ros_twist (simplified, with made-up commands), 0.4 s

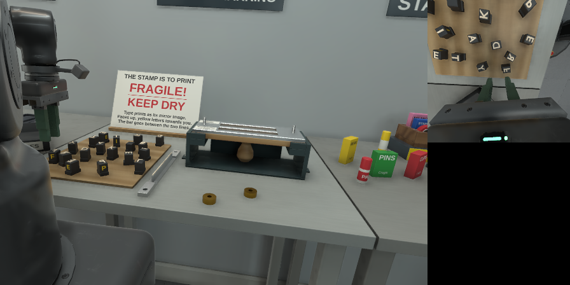R 459 215 60, -1 0 -100, -99 -12 1, 27. Base. Camera -85 -207 251, 95 8 -31, 10 -99 6

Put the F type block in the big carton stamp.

twist: {linear: {x: -0.044, y: -0.038, z: -0.018}, angular: {x: -0.01, y: 0.00, z: 0.06}}
gripper: {position: 0.027}
cmd_vel: {linear: {x: 0.000, y: 0.000}, angular: {z: 0.000}}
